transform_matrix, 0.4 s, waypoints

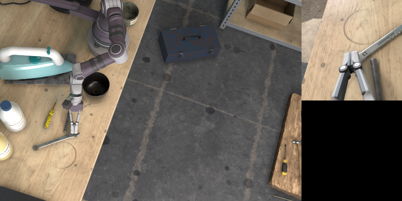R 405 12 39, 73 22 -64, 30 -96 0, 0. Camera 754 199 1282, -41 3 -91, -28 95 16
matrix: 0.612 0.297 0.733 0.405 0.194 -0.955 0.225 0.012 0.767 0.005 -0.642 0.039; gripper: 0.000

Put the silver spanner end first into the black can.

matrix: 0.622 -0.016 0.782 0.414 0.003 -1.000 -0.024 0.007 0.783 0.017 -0.622 0.061
